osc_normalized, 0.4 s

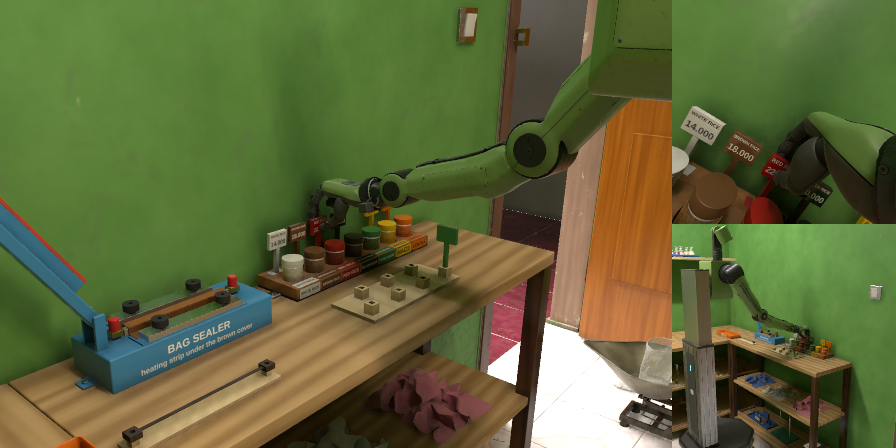R 726 -131 903, 55 4 -84, 84 -1 55, 10, tips 14 34 123, 24 59 126, 7 60 125, -10 43 56. Base. Camera -174 827 1320, 63 -71 -30, -74 -67 1

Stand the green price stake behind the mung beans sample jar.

[-0.044, 0.007, 0.138, -0.053, 0.025, 0.025, 0.53, -0.001, -0.039, 0.000, 0.001, 0.061, -0.005, 0.000, 0.045, -0.002, 0.000, -0.013, 0.025, 0.000, 0.000, 0.000]
